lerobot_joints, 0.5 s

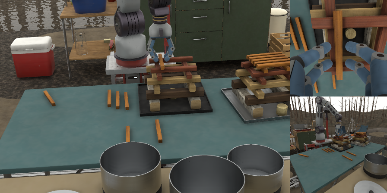R joints -20 3 130 0 47 -69, 642 126 200, 0 0 -100, 1 100 0, 24, tips 18 -20 147, 18 20 146, -18 20 147, -18 -20 147. Torso joints 357. Base. Camera 2272 8 820, -90 2 -44, 5 100 -4
{"j1.pos": -20.3, "j2.pos": 2.8, "j3.pos": 130.2, "j4.pos": -0.1, "j5.pos": 46.8, "j6.pos": -69.3, "grip.pos": 19, "thumb_x.pos": 18.4, "thumb_y.pos": -20.3, "thumb_z.pos": 146.5, "index_x.pos": 18.4, "index_y.pos": 20.1, "index_z.pos": 146.4, "middle_x.pos": -18.4, "middle_y.pos": 20.2, "middle_z.pos": 146.6, "ring_x.pos": -18.4, "ring_y.pos": -20.3, "ring_z.pos": 146.6, "t1.pos": 357.0, "forward.pos": 0.0, "left.pos": 0.0, "turn_left.pos": 0.0}

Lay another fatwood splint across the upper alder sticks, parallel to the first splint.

{"j1.pos": -11.6, "j2.pos": 8.9, "j3.pos": 117.8, "j4.pos": 0.0, "j5.pos": 53.1, "j6.pos": -78.0, "grip.pos": 22, "thumb_x.pos": 18.4, "thumb_y.pos": -22.3, "thumb_z.pos": 146.5, "index_x.pos": 18.4, "index_y.pos": 22.1, "index_z.pos": 146.4, "middle_x.pos": -18.4, "middle_y.pos": 22.1, "middle_z.pos": 146.6, "ring_x.pos": -18.4, "ring_y.pos": -22.3, "ring_z.pos": 146.6, "t1.pos": 357.1, "forward.pos": 0.0, "left.pos": 0.2, "turn_left.pos": 0.0}
